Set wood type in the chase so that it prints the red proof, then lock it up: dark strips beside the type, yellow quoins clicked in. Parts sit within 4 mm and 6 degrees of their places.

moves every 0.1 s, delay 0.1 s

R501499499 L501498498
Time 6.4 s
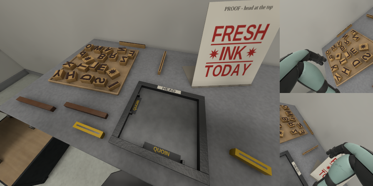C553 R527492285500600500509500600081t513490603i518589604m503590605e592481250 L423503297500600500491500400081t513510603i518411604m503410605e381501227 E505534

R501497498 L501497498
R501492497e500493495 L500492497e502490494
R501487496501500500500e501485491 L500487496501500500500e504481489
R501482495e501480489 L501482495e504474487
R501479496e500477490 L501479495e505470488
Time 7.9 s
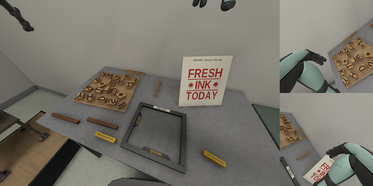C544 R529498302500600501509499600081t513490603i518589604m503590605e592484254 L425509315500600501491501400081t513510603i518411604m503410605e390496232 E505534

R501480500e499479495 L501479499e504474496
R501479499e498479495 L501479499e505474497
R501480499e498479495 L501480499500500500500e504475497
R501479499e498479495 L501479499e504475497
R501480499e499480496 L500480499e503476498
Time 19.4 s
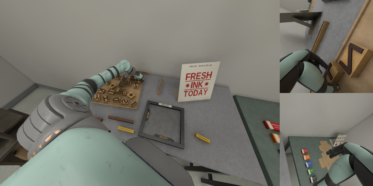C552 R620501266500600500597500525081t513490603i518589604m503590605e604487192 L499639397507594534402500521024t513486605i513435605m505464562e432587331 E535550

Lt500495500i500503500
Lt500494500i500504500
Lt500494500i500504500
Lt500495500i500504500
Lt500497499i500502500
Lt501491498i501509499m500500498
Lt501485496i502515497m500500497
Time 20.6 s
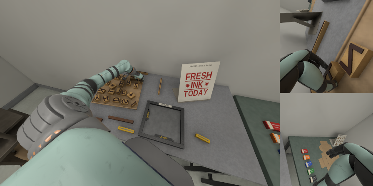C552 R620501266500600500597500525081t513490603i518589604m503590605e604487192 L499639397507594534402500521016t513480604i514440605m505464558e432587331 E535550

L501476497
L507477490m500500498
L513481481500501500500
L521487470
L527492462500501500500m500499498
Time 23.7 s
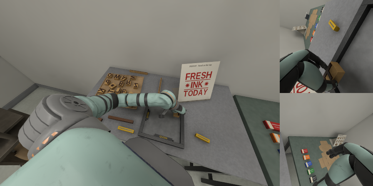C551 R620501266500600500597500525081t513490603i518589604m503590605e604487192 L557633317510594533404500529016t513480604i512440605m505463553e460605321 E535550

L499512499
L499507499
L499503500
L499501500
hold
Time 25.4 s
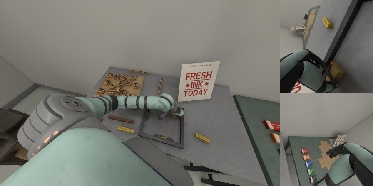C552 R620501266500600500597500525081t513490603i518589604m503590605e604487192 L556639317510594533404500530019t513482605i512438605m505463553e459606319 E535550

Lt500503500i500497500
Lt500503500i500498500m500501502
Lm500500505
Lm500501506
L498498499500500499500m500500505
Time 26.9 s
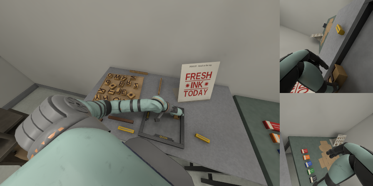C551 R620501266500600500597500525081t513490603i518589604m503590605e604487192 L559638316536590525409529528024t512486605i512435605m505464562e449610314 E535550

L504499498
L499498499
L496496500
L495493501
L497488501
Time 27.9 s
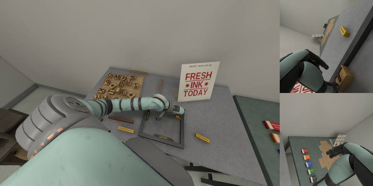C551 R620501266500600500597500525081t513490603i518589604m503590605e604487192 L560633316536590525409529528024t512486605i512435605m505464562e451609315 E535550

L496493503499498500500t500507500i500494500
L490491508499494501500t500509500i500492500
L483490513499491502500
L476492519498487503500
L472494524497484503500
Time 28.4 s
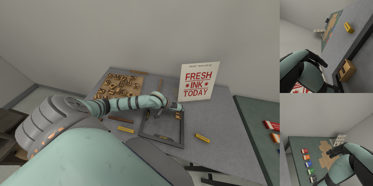C551 R620501266500600500597500525081t513490603i518589604m503590605e604487192 L554630321531591527405527518036t512494605i512428605m505464562e448609315 E535550

L470495526497483503500
L470495525497483503500
L471495525497482503500e486503492
L471496526497482503500e488503492
L471496526496483503500
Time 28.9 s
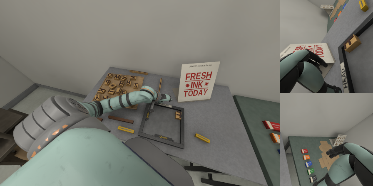C551 R620501266500600500597500525081t513490603i518589604m503590605e604487192 L540628334519594528403523488037t512495605i512427605m505464562e439610312 E535550

L470495526496483502500
L470495526496482502500
L470495526496482502500
L470497525496483501500
L471498526496483501500
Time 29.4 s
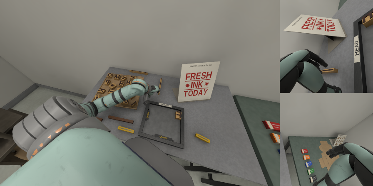C551 R620501266500600500597500525081t513490603i518589604m503590605e604487192 L523626348506597524412517455037t512495605i512427605m505464562e432609310 E535550

L471500526496482501500
L470502526496482501500
L470502526496482500500
L470502526496482500500
L470503526496482500500
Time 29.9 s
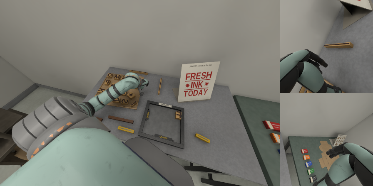C551 R620501266500600500597500525081t513490603i518589604m503590605e604487192 L507627363499599516432511428037t512495605i512427605m505464562e428608309 E535550

L470503526496482499500
L470503526497482499500
L469503526497482499500
L469503526496482498500
L470502525496483498500
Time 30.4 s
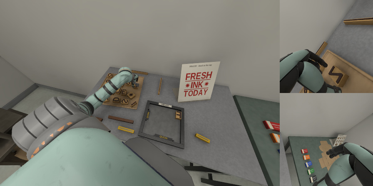C551 R620501266500600500597500525081t513490603i518589604m503590605e604487192 L488630379497600506464504407037t512495605i512427605m505464562e426607309 E535550

L472502524497483498500
L474502522498484498500
L481501515499489499500
L489500509500494499500
L495499504500497500500
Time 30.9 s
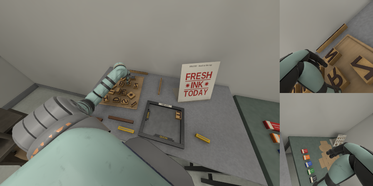C552 R620501266500600500597500525081t513490603i518589604m503590605e604487192 L475632390500600500490500401037t512495605i512427605m505464562e427606311 E535550

hold
hold
hold
hold
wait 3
L501505498500499499500
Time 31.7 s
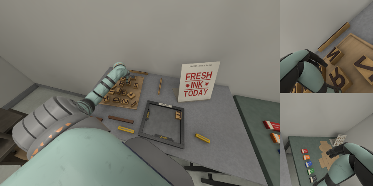C552 R620501266500600500597500525081t513490603i518589604m503590605e604487192 L475632391500600500491500400037t512495605i512427605m505464562e427605312 E535550

L501511498
L500513498
L500512499
L500509499
L500505499
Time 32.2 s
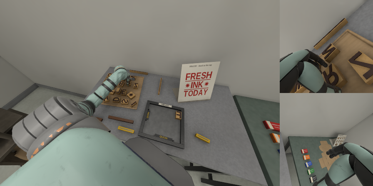C552 R620501266500600500597500525081t513490603i518589604m503590605e604487192 L475638391501600500492500400037t512495605i512427605m505464562e428607310 E535550

L500502499
hold
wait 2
Lt500496500i500504500
hold
Lt500496500i500504500
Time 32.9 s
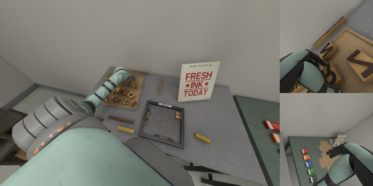C552 R620501266500600500597500525081t513490603i518589604m503590605e604487192 L475640391501600500492500400034t512493605i512429605m505464562e428607310 E535550

Lt500496500i500505500
Lt500501500i500501500
Lt501495500i501506500
Lt501488499i501512499m500500497
Lt501483498i501516498
L500496499
L500492499t501482497i502517497m500500497
L500486499i502518497
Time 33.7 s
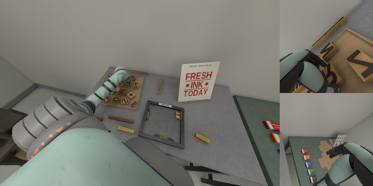C552 R620501266500600500597500525081t513490603i518589604m503590605e604487192 L475639391501600500492500400029t513490605i512433606m505464559e428607310 E535550

L500479499m500500497
L502476497501503500500m500500497
L505478494500506500500
L508484491500511500500
L512491488500515500500m500499498
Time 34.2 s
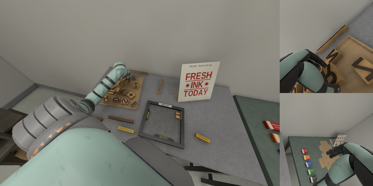C552 R620501266500600500597500525081t513490603i518589604m503590605e604487192 L476630390500600500488500401029t513490604i512433606m505463555e427605312 E535550

L514495486500518500500
L514497485500519500500
L515497485500519500500
L515497485500519500500
L515497485499519499500
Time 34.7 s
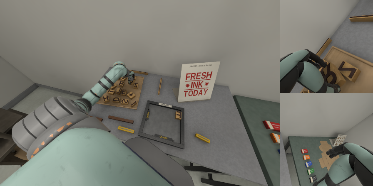C552 R620501266500600500597500525081t513490603i518589604m503590605e604487192 L484627383500600501456500410030t513490604i512433606m505462553e423603311 E535550

L515497485499519499500
L515497485500519500500
L515497485500519500500
L515497485500519499500e502499503
L514497485500519500500e504499503
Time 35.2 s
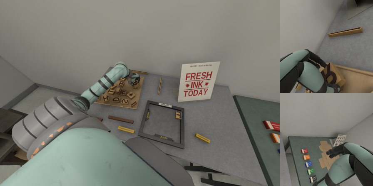C552 R620501266500600500597500525081t513490603i518589604m503590605e604487192 L493626375500600500427500432030t513490604i512433606m505462553e422601313 E535550

L515497485500520500500e504498505
L515497485500520500500
L515498485499519500500
L515497485499519500500
L515496485500519499500
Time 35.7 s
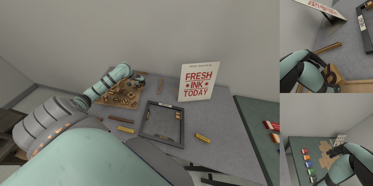C551 R620501266500600500597500525081t513490603i518589604m503590605e604487192 L501626367500600500407500464030t513490604i512433606m505462553e424600316 E535550

L514497485500519499500
L514497485500519500500
L515497485500519500500e514500508
L515497485500519500500t499482498
L515498485499519500500
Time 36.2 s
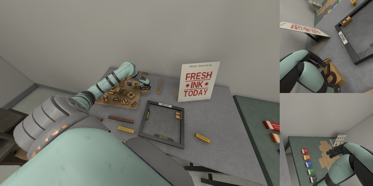C552 R620501266500600500597500525081t513490603i518589604m503590605e604487192 L509625359500600500400500500030t513490604i512433606m505462553e429599320 E535550

L515499485499519500500
L515500485500519500500
L515500485500519500500t502482497
L515500485500519499500
L515501485500519499500
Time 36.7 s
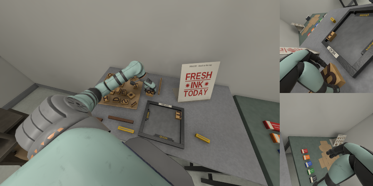C552 R620501266500600500597500525081t513490603i518589604m503590605e604487192 L518625351500600500407500536030t511490605i512433606m505462553e437597325 E535550

L514501485500519500500e521501505
L514501485500519500500
L515501485500519500500
L515501485500519500500
L515501485500519500500
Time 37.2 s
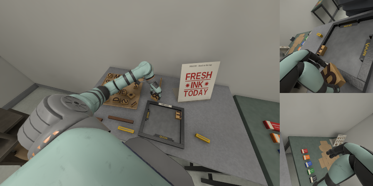C552 R620501266500600500597500525081t513490603i518589604m503590605e604487192 L526627343500600500426500567030t511490604i512433606m505462553e448597328 E535550

L515501485500519500500
L514501485500519500500
L514501485500518500500
L515501485500519500500
L514501485500519500500
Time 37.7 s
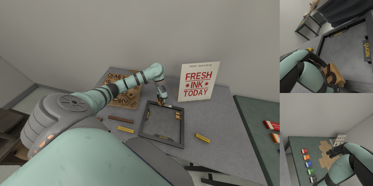C552 R620501266500600500597500525081t513490603i518589604m503590605e604487192 L534628335500600499455501589030t511490604i512433606m505462553e460595330 E535550

L514501485500519500500
L514502485500519500500e528497496
L514501485500519499500
L515501485500519499500t503483498
L515501485500519500500
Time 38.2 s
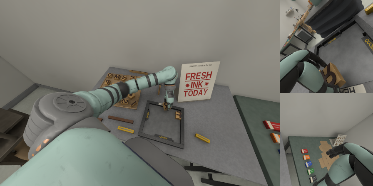C552 R620501266500600500597500525081t513490603i518589604m503590605e604487192 L543630327500600499491501600030t511490604i512433606m505462553e475592330 E535550

L513501485500518500500
L512501486501517500500
L510500489501514500500
L507499493500509500500
L503499496500505499500
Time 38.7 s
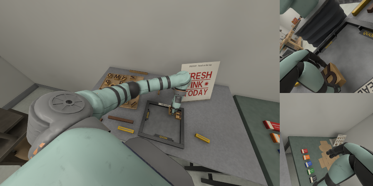C552 R620501266500600500597500525081t513490603i518589604m503590605e603487192 L550631320500600499524501597030t513490605i512433606m505462553e489588327 E535550

Lt500482497
hold
hold
hold
hold
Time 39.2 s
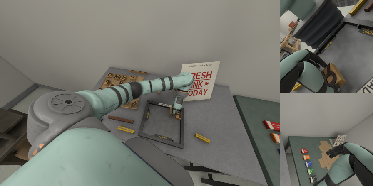C552 R620501266500600500597500525081t513490603i518589604m503590605e604487192 L552632319500600499528500596030t513490605i512433606m505462553e491588326 E535550

hold
L498499500
L497499500
hold
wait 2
L499503499
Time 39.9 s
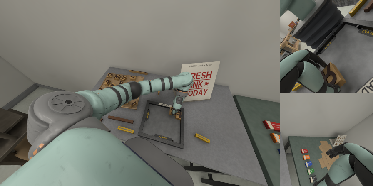C552 R620501266500600500597500525081t513490603i518589604m503590605e604487192 L551632319500600499528500596030t512490605i512433606m505462553e490588326 E535550

L499509498501501500500
L499513498
L499514499
L499510499
L499506499
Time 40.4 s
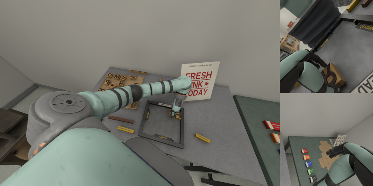C552 R620501266500600500597500525081t513490603i518589604m503590605e604487192 L551638319500600500529500596030t512490605i512433606m505462553e491590323 E535550

L501502499500500500500
L503500499e505495501
Le503494502
L499498499
hold
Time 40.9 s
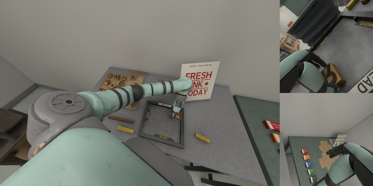C552 R620501266500600500597500525081t513490603i518589604m503590605e604487192 L552640319500600500529500596030t513490605i512433606m505462553e492590323 E535550

hold
Lt500487498i501514498
Lt500496500i500505500
Lt500501500i500499500
Lt500501500i500499500
Lt500501500i500498500
Lt500502500i500498500
Lt500504500i500495500m500500501
Lt500503500i500496500m500501505
L499498500t500501500i501498500m500500505
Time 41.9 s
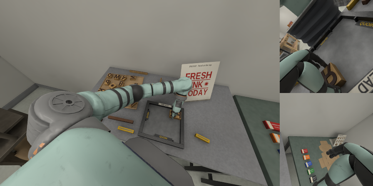C551 R620501266500600500597500525081t513490603i518589604m503590605e604487192 L552640319500600500529500596036t513494605i512429606m505462553e492590323 E535550

L499495500m500500505
L498490500m500500505
L496484501
L491479504500499500500
L480480510m500500501
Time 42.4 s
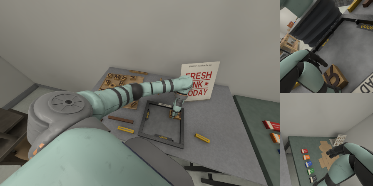C551 R620501266500600500597500525081t513490603i518589604m503590605e604487192 L552636319500600500529500596037t513495605i513427606m505463561e491588325 E535550

L469485516500498500500
L459490522499497500500
L453492525499497500500
L450494526500498501500e456497513
L451494526500498501500
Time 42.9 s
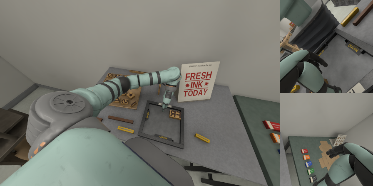C552 R620501266500600500597500525081t513490603i518589604m503590605e604487192 L535629328501600500525500597037t513495605i513427606m505463562e473585335 E535550

L451495526499497500500
L451496526499497500500
L451498526500497501500
L451501526e464486503
L451503526500498501500e467488500
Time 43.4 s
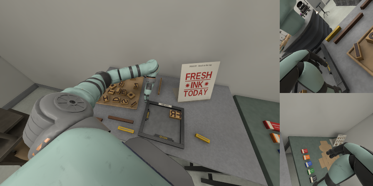C552 R620501266500600500597500525081t513490603i518589604m503590605e604487192 L508627343501600500519500598037t513495605i513427606m505463562e449581338 E535550

L452504526500497501500
L452505526500497501500
L453505525500497500500e476489497
L455504523501498500500e480489497
L460503521501498501500
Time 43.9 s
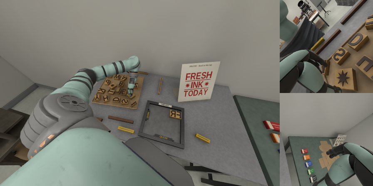C552 R620501266500600500597500525081t513490603i518589604m503590605e604487192 L482630358500600499514501599037t513495605i513427606m505463562e432575337 E535550

L470502515
L482501508
L492499503
hold
hold
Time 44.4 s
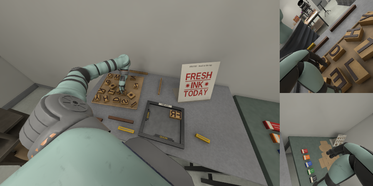C552 R620501266500600500597500525081t513490603i518589604m503590605e604487192 L468632366500600500512500599037t513495605i513427606m505463562e427573336 E535550

L500499499500499500500
L500499499
hold
hold
hold
L501498498
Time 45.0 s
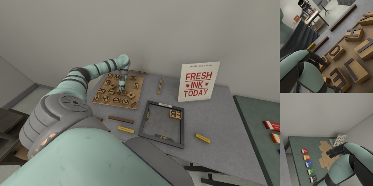C552 R620501266500600500597500525081t513490603i518589604m503590605e604487192 L468632366500600500511500599037t513495605i513427606m505463562e427573336 E535550

hold
L501498499
hold
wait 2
L499505499501501499500
L498512499
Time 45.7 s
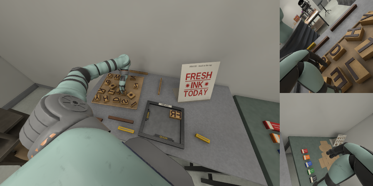C552 R620501266500600500597500525081t513490603i518589604m503590605e604487192 L468632366500600500511500599037t513495605i513427606m505463562e427573336 E535550

L498514498
L499513499
L500510499
L500505498
L500501499
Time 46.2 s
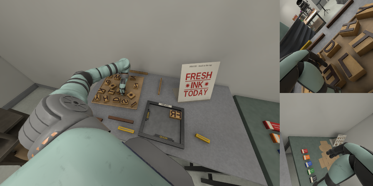C552 R620501266500600500597500525081t513490603i518589604m503590605e604487192 L468639366501600500512500599037t513495605i513427606m505463562e429578334 E535550

L500499499
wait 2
Lt500498500i500501500
Lt500496500i500503500
Lt500496500
Lt500496500i500503500
Lt500496500i500504500
Lt500496500
Lt500497500i500502500
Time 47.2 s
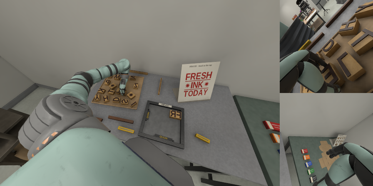C552 R620501266500600500597500525081t513490603i518589604m503590605e604487192 L467640366500600500512500599031t513490605i513430606m505463562e429579334 E535550

Lt500491499i500508499m500500498
Lt501485498i501515498m500500497
Lt501484498i501515498
Lt501482497i501517497m500500497
L500495499
L500490499m500500497
L500482499i502517498
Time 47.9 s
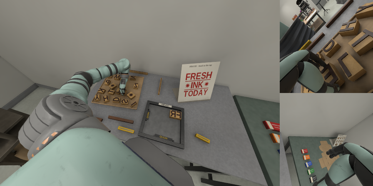C552 R620501266500600500597500525081t513490603i518589604m503590605e604487192 L468639366501600500512500599029t513489604i512432605m505463558e429578334 E535550

L500476498500499500500
L503477496500496500500m500500498
L507481495500492500500
L511488493500487500500
L514494491499484500500m500499498
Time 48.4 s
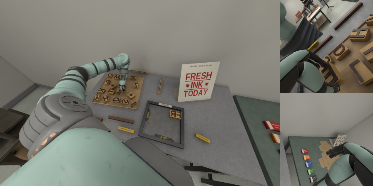C552 R620501266500600500597500525081t513490603i518589604m503590605e604487192 L470628364500600501503499600029t513488604i512431605m505463555e425572336 E535550

L516496490499482500500
L517497489500481500500
L516498489500481500500
L516497489500481499500
L516497489500481499500e493508493
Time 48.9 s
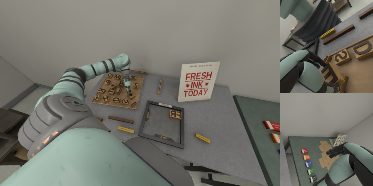C552 R620501266500600500597500525081t513490603i518589604m503590605e604487192 L479627359499600500469499595029t513488604i512431605m505462553e423572334 E535550

L516497489500482499500
L516498489500482500500
L516497490500481500500
L517497489500481499500
L517497489500482499500
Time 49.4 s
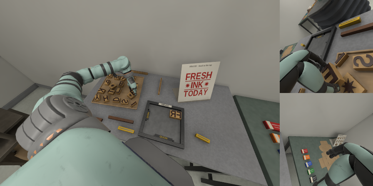C552 R620501266500600500597500525081t513490603i518589604m503590605e604487192 L488627354499600501437499578029t513488604i512431605m505462553e419575331 E535550

L516498489500481500500
L516497490500481499500
L516497490500482499500
L516498489500482500500
L516498489500481500500
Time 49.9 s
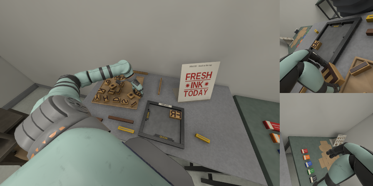C552 R620501266500600500597500525081t513490603i518589604m503590605e604487192 L497626349499600500414499551029t513488604i512431605m505462553e416577328 E535550

L516497489500481499500
L516498489500481499500
L516498489500481500500
L516499489500482500500
L516500489500482499500e505512497
